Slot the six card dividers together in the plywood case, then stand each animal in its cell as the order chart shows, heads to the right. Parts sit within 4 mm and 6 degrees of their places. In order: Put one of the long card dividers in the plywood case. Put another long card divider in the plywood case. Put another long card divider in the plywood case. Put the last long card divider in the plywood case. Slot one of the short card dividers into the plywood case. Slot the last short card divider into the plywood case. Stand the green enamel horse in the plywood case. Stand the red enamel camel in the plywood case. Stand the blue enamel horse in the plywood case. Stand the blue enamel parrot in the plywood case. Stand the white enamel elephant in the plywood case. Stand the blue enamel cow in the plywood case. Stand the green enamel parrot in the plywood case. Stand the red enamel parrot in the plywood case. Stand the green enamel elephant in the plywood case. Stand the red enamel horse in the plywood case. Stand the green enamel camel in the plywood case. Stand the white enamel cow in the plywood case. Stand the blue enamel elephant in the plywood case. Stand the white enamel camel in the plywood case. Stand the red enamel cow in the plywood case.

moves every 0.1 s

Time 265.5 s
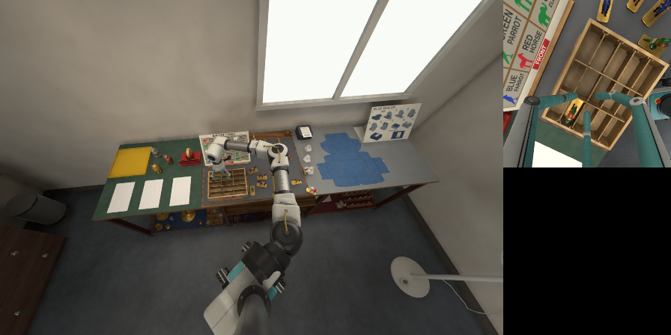C558 R459758397502600504509503401040t500472700i523513700m478513699e540665373 E456558

R573495506498501500500t500502500
R573498505498502500500e565492489
R574498505
R574498505499501500500
R574498505499501500500
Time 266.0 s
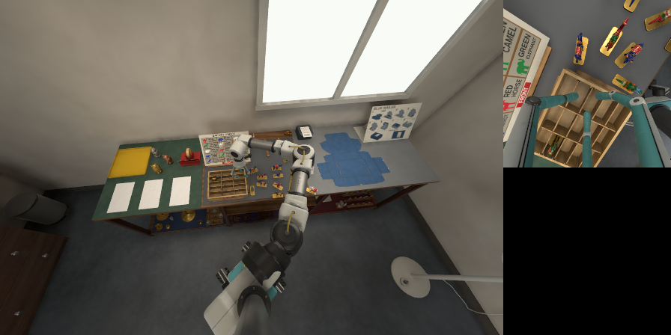C558 R491757400501600502508502400039t500473700i523513700m478513699e568661368 E456558

R573499505498501501500
R572499505
R568499504499501500500
R557498503
R543498502
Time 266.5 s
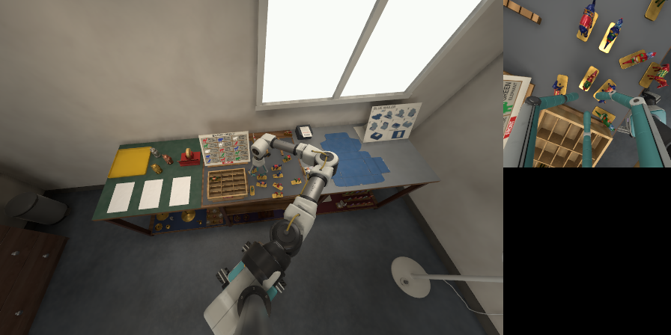C558 R519757402500600500506500400039t500473700i523513700m478513699e590659357 E456558

R525498501500500500500
hold
hold
hold
Rt500492500i495497501m505497501
hold
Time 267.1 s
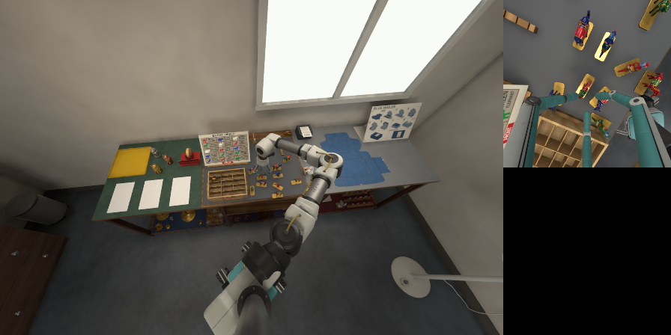C558 R524757403500600500506500400039t500472700i522512700m478512700e594658354 E456558

Rt500492500i494497500m505497500
Rt500495500i493496499m507496499
Ri493496499
Rm505497500
Ri498499500
